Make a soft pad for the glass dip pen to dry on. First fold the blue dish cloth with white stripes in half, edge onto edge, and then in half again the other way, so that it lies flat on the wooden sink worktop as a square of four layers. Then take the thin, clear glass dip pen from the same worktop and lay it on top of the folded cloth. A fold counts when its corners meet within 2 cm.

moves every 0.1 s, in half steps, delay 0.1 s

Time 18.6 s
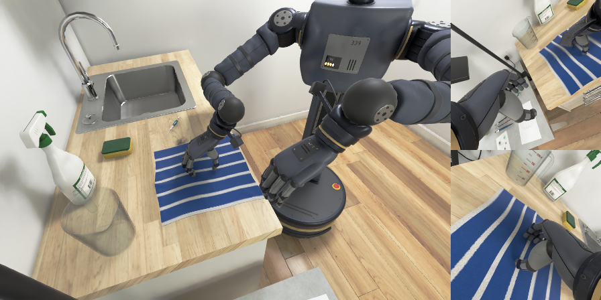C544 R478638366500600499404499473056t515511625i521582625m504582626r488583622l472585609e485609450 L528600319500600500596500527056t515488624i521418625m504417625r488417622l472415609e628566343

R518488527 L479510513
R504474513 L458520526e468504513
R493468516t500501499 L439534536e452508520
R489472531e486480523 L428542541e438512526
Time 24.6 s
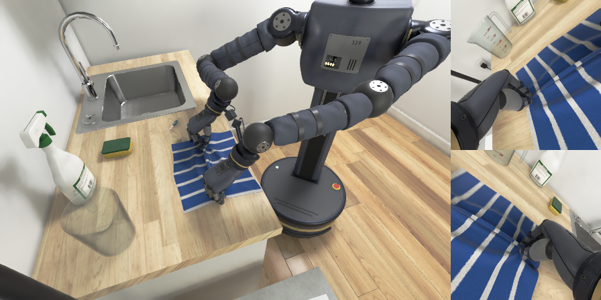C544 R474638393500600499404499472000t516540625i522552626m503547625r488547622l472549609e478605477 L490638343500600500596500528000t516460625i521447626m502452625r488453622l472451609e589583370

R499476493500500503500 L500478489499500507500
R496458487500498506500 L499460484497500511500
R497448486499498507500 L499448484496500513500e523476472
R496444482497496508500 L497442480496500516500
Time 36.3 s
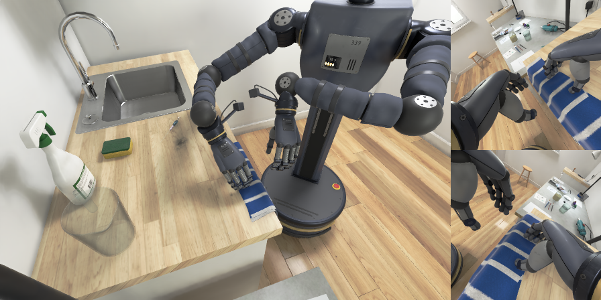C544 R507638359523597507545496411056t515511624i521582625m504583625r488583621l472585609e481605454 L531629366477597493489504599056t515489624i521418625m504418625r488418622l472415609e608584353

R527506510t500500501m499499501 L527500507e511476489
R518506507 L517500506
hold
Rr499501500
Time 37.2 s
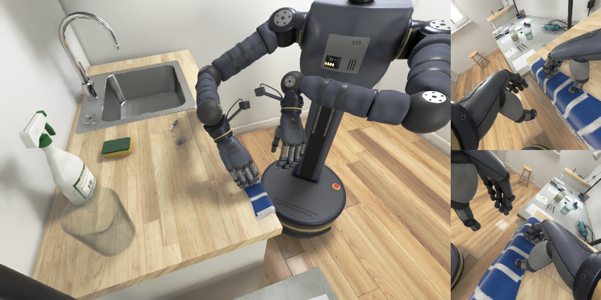C544 R512638360523597507545496411056t515511624i521582625m504583625r487583621l472585609e481606455 L536629367477597493489504599056t515489624i521418625m504418625r488418622l472415609e610581352

R497506500 L499500499
R480506494 L482500493
R458506489r500501500 L458500486
R442506485 L442500482
R436506482 L436500482
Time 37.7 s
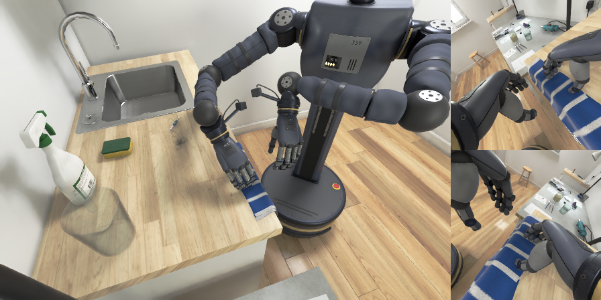C544 R508638359523597506545495411056t515511624i521582625m505583625r488583622l472585609e481605454 L531629366477597493489504599056t515489624i521418625m504418625r488418622l472415609e608580353

R435506480 L436500482
R435506480 L439500482
R438506483r500499500 L443500480
R445506485 L448500482e466490528
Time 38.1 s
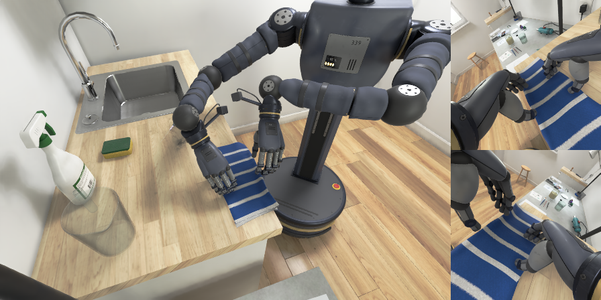C544 R494638355523597506545495411056t515512624i521582625m505583625r488584622l472585609e482603449 L518629362478597493489504599056t515489624i521418625m504418625r488418622l472415609e600580359

R463506492m499499501 L465500490
R486504497
Rr499500500
Rt498499501
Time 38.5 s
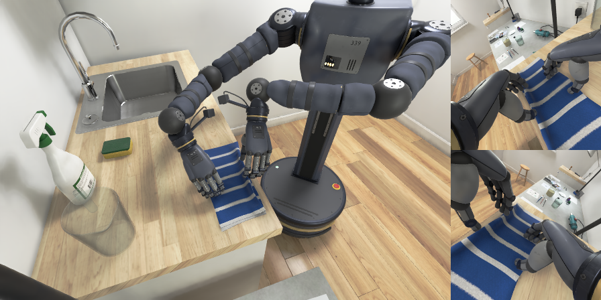C544 R486638353523597507545495411055t516512624i521582625m504582625r488583622l472585609e483602445 L510629360477597493489504599056t515489624i521418625m504418625r488418622l472415609e595579364

hold
hold
Rt498500500 L499502499
L497502497
hold
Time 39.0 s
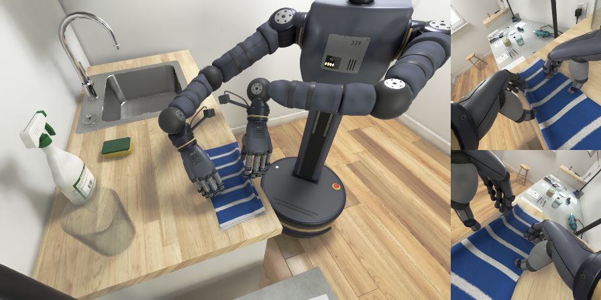C544 R486638352523597507545496411055t515512625i521582625m504582625r487583621l472585609e483602445 L510629360477597493489504599056t515489624i521418625m504418625r488418622l472415609e595579363

Rm500501500
hold
Rt498499499
R497506500 L496506499500500503500
L490522496500500508500
L490534493499502510500e506536500
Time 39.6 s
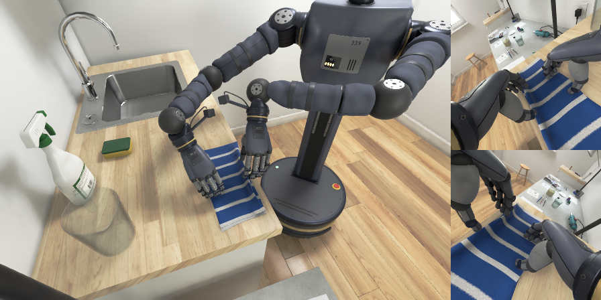C544 R486638352523597507545496411056t515511624i521582625m504582625r487583621l472585609e483602444 L509630360476597493489504599056t515489624i521418625m504418625r488418622l472415609e595579364

Rr501500500 L491534494499502507500e507538501
Rt499500500 L494526497500500506500e506530503
L499520499500500503500e504518501
L499516499
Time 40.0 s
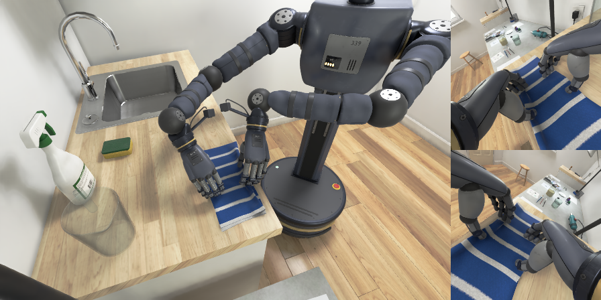C544 R486638352523597507545496411056t514511624i521582625m504582625r488583621l472585609e483602444 L507636359471595493489504599056t515489624i521418625m504418625r488418622l472415609e596586364

hold
Lr500499500
Rt500503500i500497500m500498500r500498500l500498500 Lt500497500i500503500m500502500r500502500l500502500
Rt501505500i500495500m500495500r500495500l500496500 L500506500t500494500i500505500m500505500r500505500l500505500
Rl500496500 Li500505500
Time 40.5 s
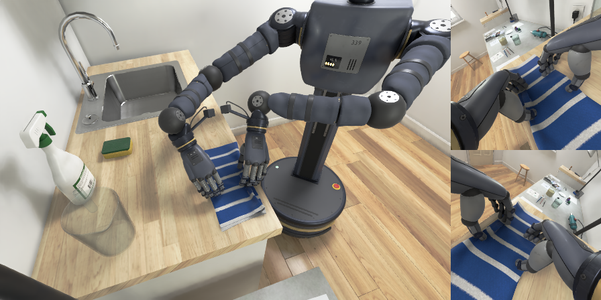C544 R486638352523597507544496411056t514511624i521581625m504582625r488583621l472584609e483601444 L507638358470595492489505599055t515488624i521418625m504418625r488418621l472416609e596587364

Rt501505500i500495500m500495500r499495500l500496500 Lt500495500i500505500m500505500r500505500l500505500
Rt500504500i500495500m500495500r499495500l500496500 Lt500496500i500505500m500505500r500505500l500505500
Rt500504500m500495500r500495500l500496500 Lt500496500m500505500l500505500
R497506500t500504500i500496500m500495500r500495500l500496500 Lt500496500i500504500m500505500r499505500l500505500
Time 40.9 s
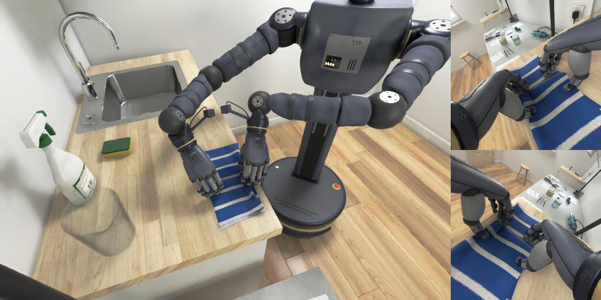C544 R486638352523597506545495411044t515516624i521575625m504577625r487577621l472579609e483601444 L508638358470595492489505599043t515483624i521425625m504423625r488422621l472422609e596587364

Rt500504500i500496500m500496500r500495500l500496500 Lt500496500i500504500m500505500r499505500l500505500
Rt500504500m500496500r500495500l500496500 Lt500496500i500504500m500505500l500505500
Rt500504500i500496500m500496500r500495500l500496500 Lt500496500i500504500m500505500r500504500l500505500
Rt500504500i500496500m500496500r500495500l500495500 Lt500496500i500504500m500505500r500504500l500505500
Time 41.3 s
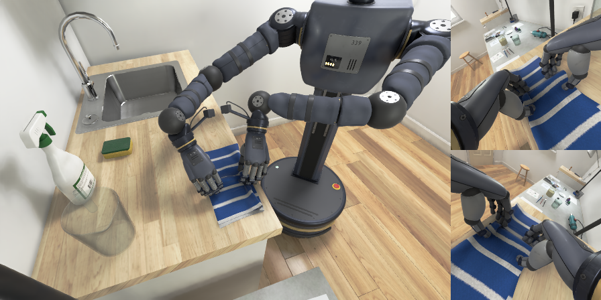C544 R486638352523597506545495411035t515520624i521570625m504572625r488571621l472574609e483602444 L508638358470595492489505599034t515478624i521430625m504429625r488426621l472429609e596587364

Rt499504500m500496500r500496500l500495500 Lt500495500i500504500m499505500r500504500l500505500
Rt499504500i500496500m500496500r500496500l500495500 Lt500495500i500504500m499505500r500504500l500505500
Rt500504500i500496500r500496500l500494500 Lt500495500i500504500m500505500r500504500l500505500
Rt500504500m499496500r500496500l500494500 Lt500495500i500504500m500505500r500504501l500506500
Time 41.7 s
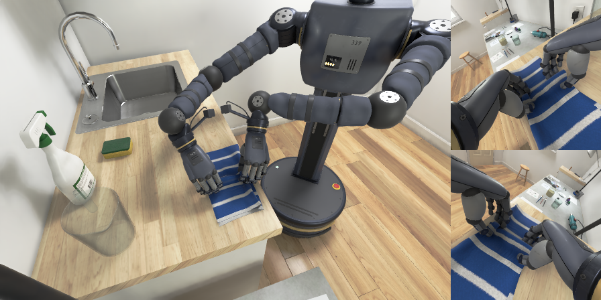C544 R486638352523597506545495411027t515525624i521566625m505567625r488566621l472568609e483602444 L507638358470595492489505599024t515473625i521435625m504434625r488431621l472435609e596587364

Rt500504500i500496500m499497501r500496500l501494500 Lt500495500i500504500m500505500r500504501l501506500
Rt500504500i501496500m500497501r500496500l501494500 Lt500495500i500504500m500505500r499504500l501506500
Rt500504500i501496500m500496501r500496500l500494500 Lt500495500i500504500m500505500r499505500l500506500
Rt500504500i500496500m500496500r500496500l500494500 Lt499495500i500505500m500505500r499505500l500505500
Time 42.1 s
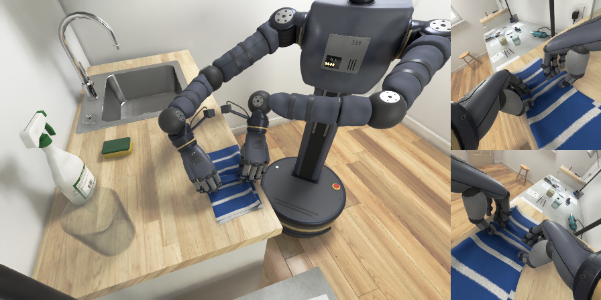C544 R486638352523597506545495411018t515529624i521561625m504563625r488561621l473560610e483601444 L508637358470595492489505599013t516467625i521440625m504439625r488436622l473442609e596587364

Rt500504500i500496500m500496500r500496500l500494500 Lt499495500i500505500m500505500r500504500l500505500
Rt500505500i500496500m500496500r500496500l500494500 Lt500494500i500505500m500505500r500504500l500505500
Rt500505500i500496500m500496501r500496500l500494500 Lt500494500i500505500m500505500r500504500
Rt500505500i500495500m500497501r500496500 Lt500492500i500506500m500501500r500504500
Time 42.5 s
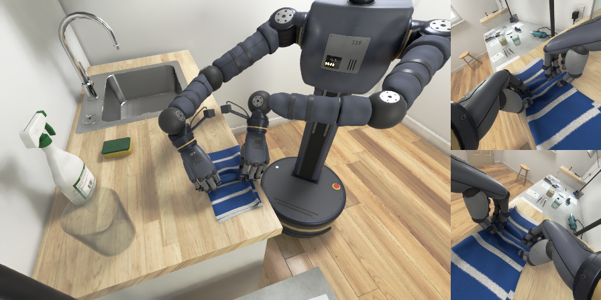C544 R487638352523597506545495411008t515534624i521556625m504558625r488556621l472553610e483602444 L507637358470595492489505599004t515463625i521445626m504444626r488441621l472449610e596587364

Rt500505500i500495500m500496501r500496500 Lt500492499i500507499r500504500
Rt500505500i500495500m500496501r500496500 Lt500492497m500503499r500506500
Rt500506500i500494499m500496501r500496500 Lt502474490i499515494m500510497r500508500
Rt500508499m499500500r500496500 Lt504459481i498522490m500514495
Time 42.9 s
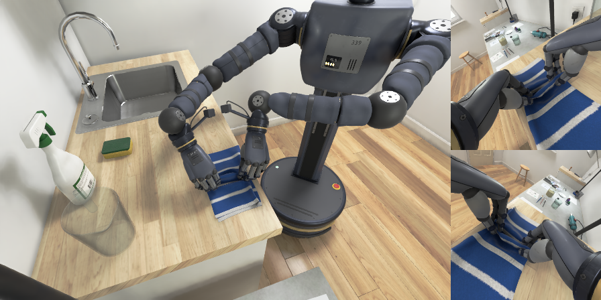C544 R487638352523597506545495411001t515537625i522553626m504554625r488552621l472549610e483601444 L507637358470595492489505599001t515462626i521448626m504444626r487446621l472451609e596587364

Rt501516495i499491497m500496498r500496500 Lt506451474i497526487m501514493
Rt503532486i497483493m500491496
Rt505544475i496475488m501487494
Rt505544474i495475487m501487494 Li497528486m498513493
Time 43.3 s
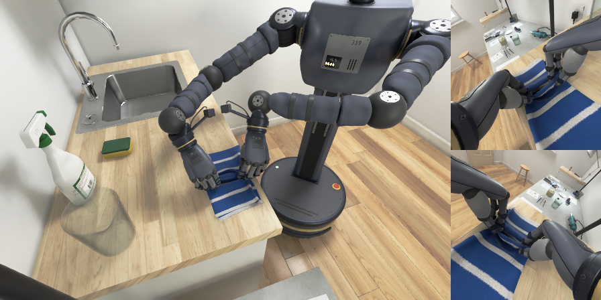C544 R487638352523597506545495411000t516538626i523551626m504553625r488547621l472549610e483601444 L507637358470595492490505599000t516459626i521446627m507447626r488453621l472451609e596587364

Rt505544474
hold
Ri496474487
R497506500 L500508500i496529486m503510495
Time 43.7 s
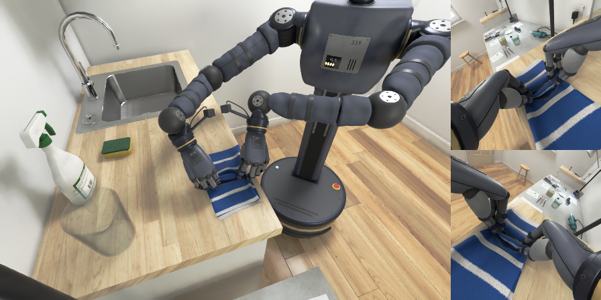C544 R486638352523597506545495411000t515540625i522552626m506552625r488546621l472549610e483601444 L507637358470595492490505599000t516458626i522446627m502450624r488453621l472451609e596587364

R496492496500502500500 L500494494
R496474490499504499500 L500474489499502499500
R496456484 L500458480t505456475
R499450479497504500500 L500452477497502500500t503463482i496524489m503507497
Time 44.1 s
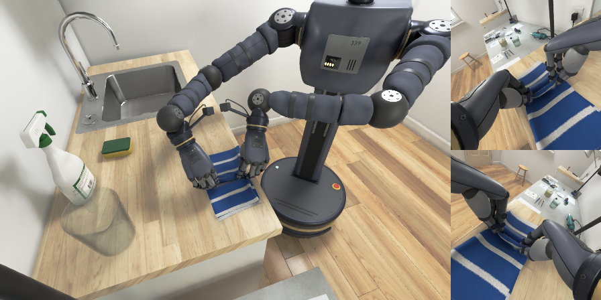C544 R486634351524597506543495410000t515540625i522551626m506552626r488546621l472549610e483601444 L507634357471595492490505599000t516457626i523446627m502451624r488453621l472451609e596586363

R498448470494506500500 L500450469496506499500t502471488i496520492m503505498
R497450463496506499500 L498448456496508499500t501475490i497518493m502505498e511464483
R494450455497508500500 L498450445496510499500e517466480
R494450446497510500500 L497450438496510499500e517470483
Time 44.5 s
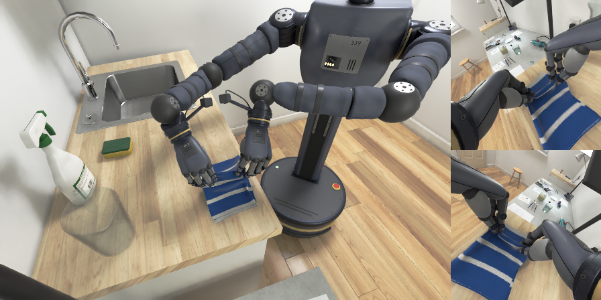C544 R485623344524597502539492408000t515540625i522551626m506552626r488546621l472549610e483596438 L507623348471595491495508600000t517458626i526447626m504450625r488453621l472451609e598579360

R494450443496512499500 L497450435497510500500t501473489m501506497e516470484
R496450445494512500500 L497450438497510500500t502468487i494519492m501507497e513470487
R494450446496510501500 L496450436494510500500t502464483i494522490m501508496
R494450446497510500500 L496450436494510500500t503460480i493523489m501510495
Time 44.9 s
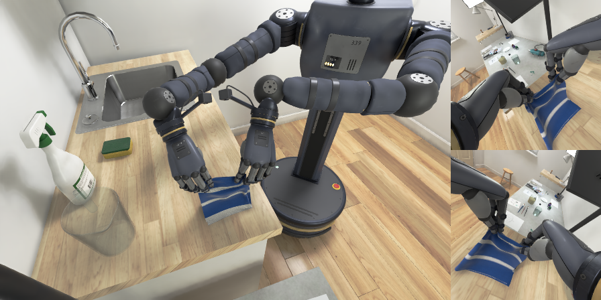C544 R484612331525597497531489406000t515540625i522552626m506552626r488546621l472549610e487588428 L506611334471595490503511599000t517458626i525447626m504450625r488453621l472451609e601572357

R494454449497510500500 L497454441497510500500t504457476i493526487m501511494
R496460456496508501500 L498460448497508500500t505454474i494529486m502512494
R497474475496506501500 L500476469497506500500
R497490492 Li495530485
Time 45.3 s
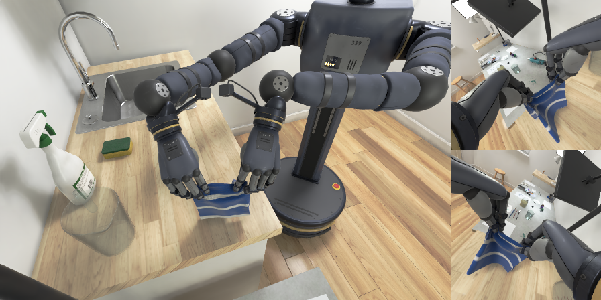C544 R483602320524597493525487404000t515540625i522552626m506552626r488546621l472549610e494577417 L505602322470595490510513599000t515457625i523446627m502450625r488453621l472451609e603568356

hold
hold
hold
hold
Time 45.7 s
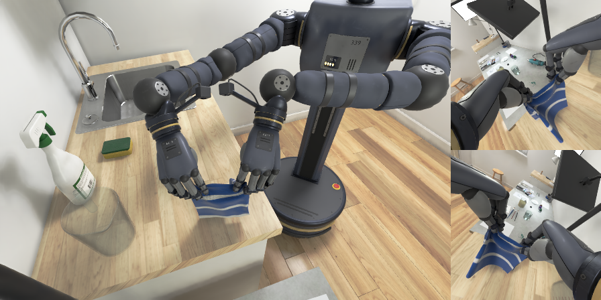C544 R483602320524597492524486404000t515540625i522552626m506552626r488546621l472549610e495575416 L504602322470595490511514598000t515457625i523446627m502450625r488453621l472451609e603567356

hold
hold
hold
hold
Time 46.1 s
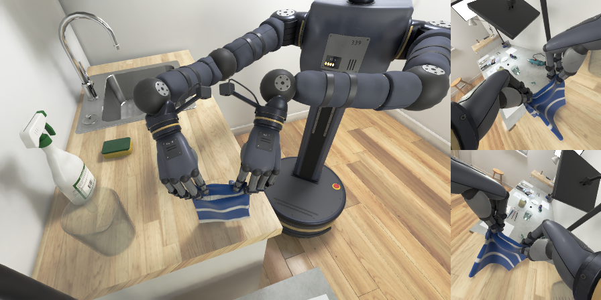C544 R483602320524597492524486404000t515540625i522552626m506552626r488546621l472549610e495575416 L505602322470595490511514598000t515457625i523446627m502450625r488453621l472451609e603567356

hold
hold
hold
hold
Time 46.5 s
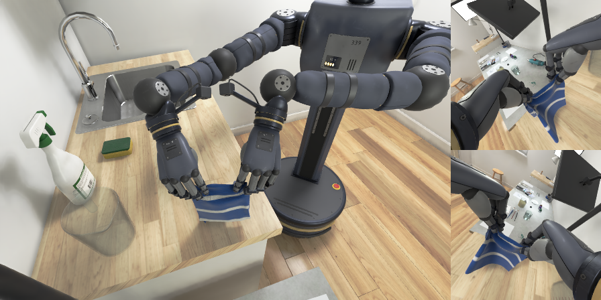C544 R483602320524597492524486404000t515540625i522552626m506552626r488546621l472549610e495575416 L505602322470595490511514598000t515457625i523446627m502450625r488453621l472451609e603567356

hold
hold
hold
hold
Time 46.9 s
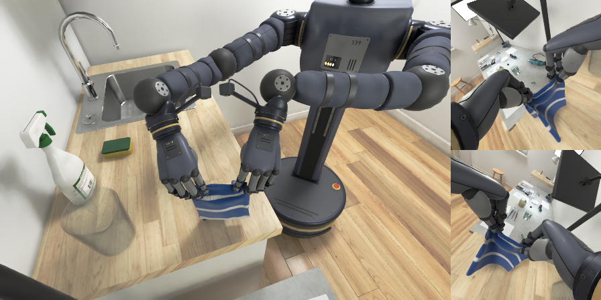C544 R483602320524597492524486404000t515540625i522552626m506552626r488546621l472549610e495576416 L505602322470595490511514598000t515457625i523446627m502450625r488453621l472451609e603567356

hold
hold
hold
hold
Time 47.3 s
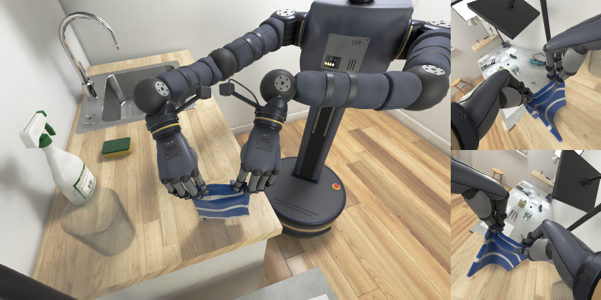C544 R483602320524597492524486404000t515540625i522552626m506552626r488546621l472549610e495576416 L505602322470595490511514598000t515457625i523446627m502450625r488453621l472451609e603567356

hold
hold
hold
hold
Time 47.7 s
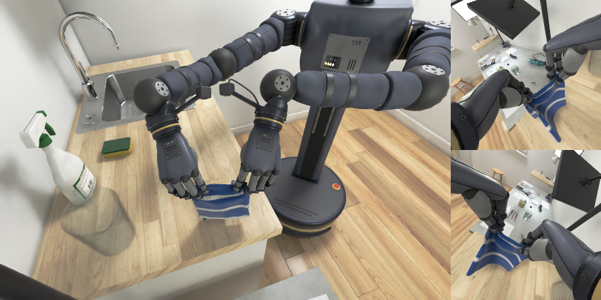C544 R483602320524597492524486404000t515540625i522552626m506552626r488546621l472549610e495576416 L505602322470595490511514598000t515457625i523446627m502450625r488453621l472451609e603567356

hold
hold
hold
hold
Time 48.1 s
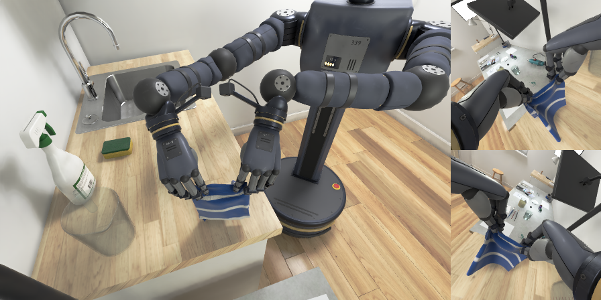C544 R483602320524597492524486404000t515540625i522552626m506552626r488546621l472549610e495576416 L505602322470595490511514598000t515457625i523446627m502450625r488453621l472451609e603567356

hold
hold
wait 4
R500500497486500497500 L503500497486498500500
R500500494472500497500 L501500493472498497500
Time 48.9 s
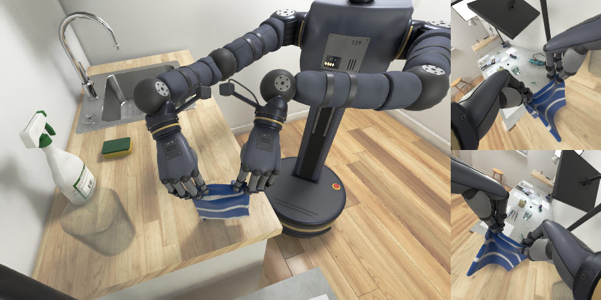C544 R483602320524597492524486404000t515540625i522552626m506552626r488546621l472549610e495576416 L505602322470595490511514598000t515457625i523446627m502450625r488453621l472451609e603567356

R499502496466500497500 L501502493466500497500
R499500493466500497500 L501502493466500497500
R501500493466498497500e486544531 L503502492466500497500
R501500493463500497500 L504502490466500497500e496516501
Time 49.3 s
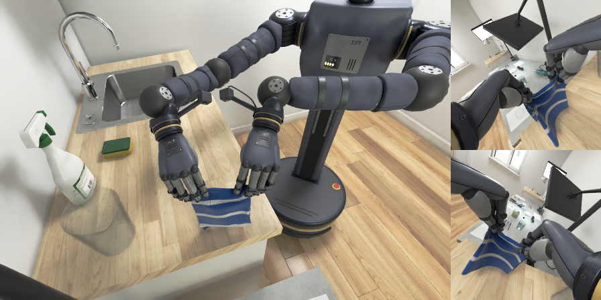C544 R483602317526592470524464410000t515540625i522552626m506552626r488546621l472549610e491587423 L505602319472590468511537592000t515457625i523446627m502450625r488453621l472451609e603568356

R500502492463500497500 L501502490466500497500
R499502493469500497500 L500502492469500497500
R499502496480500497500e504524507 L501502496482500499500e499526501
R500500500
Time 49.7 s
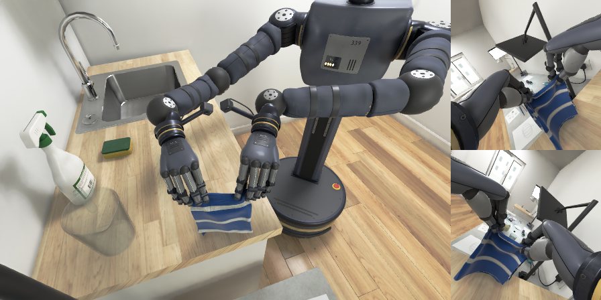C544 R483602314528581448523442422000t515540625i522552626m506552626r488546621l472549610e490596428 L505601316473580446512558580000t515457625i523446627m502450625r488453621l472451609e602570356

hold
hold
hold
hold
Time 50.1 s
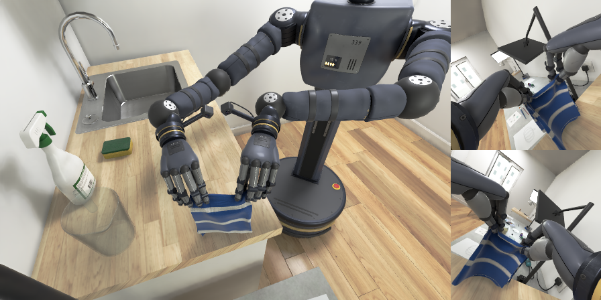C544 R483601314528579446523440424000t515540625i522552626m506552626r488546621l472549610e490597428 L505601316473578444512560579000t515457625i523446627m502450625r488453621l472451609e602573356

L500500500500498500500
hold
L501500501500500500500
hold
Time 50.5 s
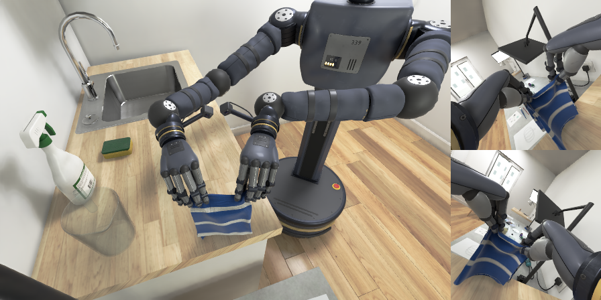C544 R483602314528579446523440424000t515540625i522552626m506552626r488546621l472549610e490597428 L505601316474578444511561579000t515457625i523446627m502450625r488453621l472451609e602573357

hold
hold
hold
hold
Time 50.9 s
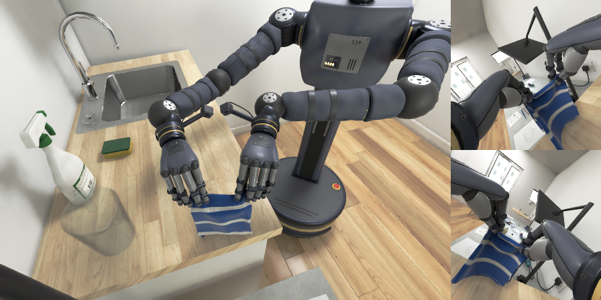C544 R483602314528579446523440424000t515540625i522552626m506552626r488546621l472549610e490597428 L505602316473578444512561579000t515457625i523446627m502450625r488453621l472451609e602573357

hold
hold
hold
hold
